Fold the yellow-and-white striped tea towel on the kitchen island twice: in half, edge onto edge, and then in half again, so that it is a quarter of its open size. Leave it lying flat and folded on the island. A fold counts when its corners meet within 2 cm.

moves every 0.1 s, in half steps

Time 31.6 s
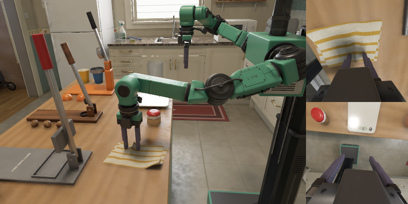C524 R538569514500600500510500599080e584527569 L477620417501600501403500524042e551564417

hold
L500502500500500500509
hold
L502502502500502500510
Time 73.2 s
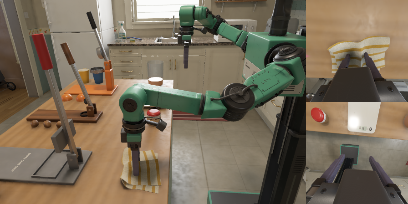C524 R538569514500600500510500599080e584527569 L483620390499600500500500600045e558566396

hold
L504502499500500500519
hold
L504502499500500500505
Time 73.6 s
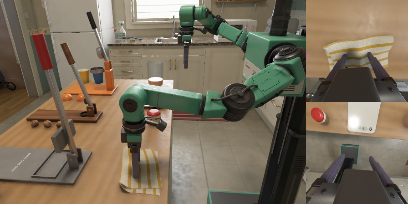C524 R538569514500600500510500599080e584527569 L483620390499600500500500600072e558566396

hold
L502502502
hold
L502498502
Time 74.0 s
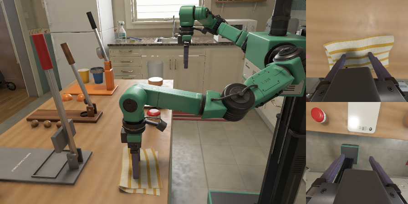C524 R538569514500600500510500599080e584527569 L483620390499600500500500600072e558566396

L503486506
L506472511
L518470526490500500500
L530478540480500499500
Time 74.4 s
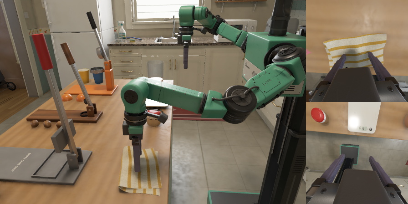C524 R537569514500600500510500599080e584527569 L485615394499600494500506600072e559567395

L536486547474500500500
L536492551473500498500
L533494543479500497500
L525496532484500499500
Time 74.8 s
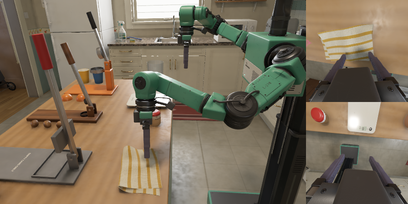C524 R538569514500600500510500599080e584527569 L492614404499597477500523597072e561572395

L515498518
hold
hold
L502498500
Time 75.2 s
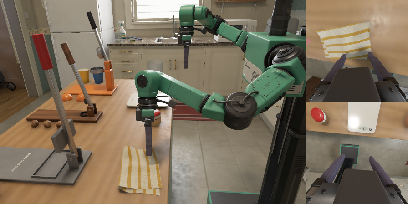C524 R538569514500600500510500599080e584527569 L493614405500597475500525597072e561573395

hold
hold
hold
L502498502
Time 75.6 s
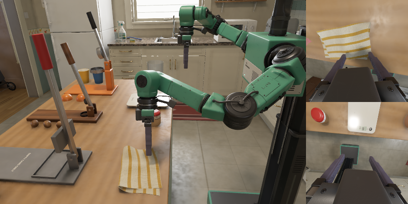C524 R538569514500600500510500599080e584527569 L492613405500597475500525597072e561573396

hold
hold
L502498500498500500500
L504500499488500500500
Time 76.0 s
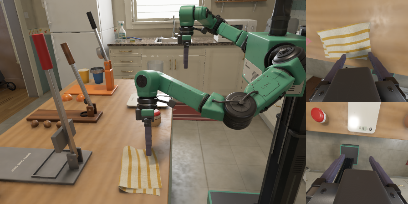C524 R538569514500600500510500599080e584527569 L492613405500596473500527596072e561573396

L506502501480500499500
L506502501480500501500
L506504499484500500500
L506506499490500500500
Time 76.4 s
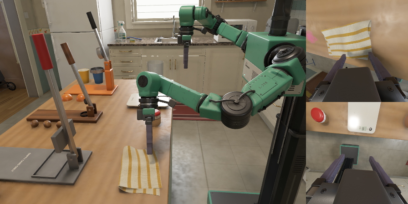C524 R538569514500600500510500599080e584527569 L493615405500592460500540592072e560573398

L504506499
L502508500
L502508500
L502498500
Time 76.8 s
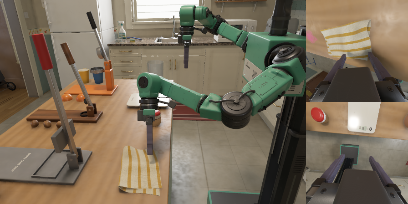C524 R538569514500600500510500599080e584527569 L494615406500591460500540591072e560574399

hold
hold
hold
hold
